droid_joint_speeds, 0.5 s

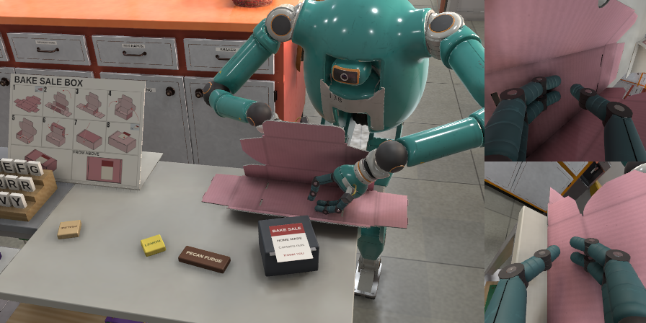R joints 37 47 -29 125 66 -40 19, 432 -11 813, 32 87 -38, 71 5 70, 13, tips 0 -16 146, 12 14 147, -12 14 147. L joints 87 56 -70 93 109 -43 133, 541 18 787, 5 -71 -71, 3 -71 71, 12, tips 0 15 145, 12 -14 147, -12 -13 146. Torso joints 390. Base. Camera 1543 291 1600, -75 -36 -55, -40 91 -5

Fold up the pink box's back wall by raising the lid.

[0.18, -0.06, -0.01, -0.09, -0.08, -0.26, 0.33, 0.89, 0.000, 0.000, 0.000, 0.000, 0.000, 0.000, 0.000, 0.000, 0.000, 0.00, -0.01, 0.00, -0.01, 0.00, 0.00, 0.00, 0.80, 0.000, 0.000, 0.000, 0.000, -0.003, -0.001, 0.000, 0.000, 0.000, 0.000, 0.000, 0.000, 0.000]
